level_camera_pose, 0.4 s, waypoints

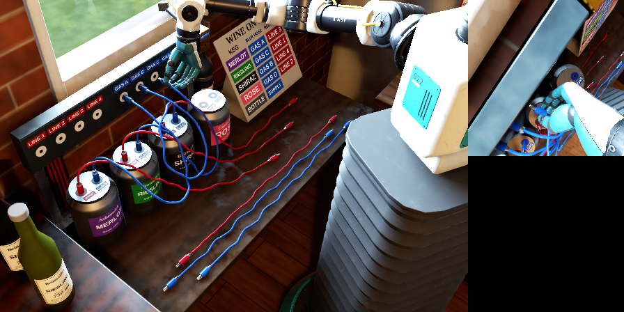R -179 897 1159, -52 64 -56, 42 77 49, 8, tips 16 35 124, 22 60 126, 4 58 125, -13 54 122, -27 54 110. Base. Camera 1187, 1 72 69, 100 -1 0
R455724540448564444542577549008t500500500i500500500m500500500r500500500l500500500 B500500500

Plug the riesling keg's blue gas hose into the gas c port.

R452724542448564444543577548000t503527488i498483493m500493497r500499500
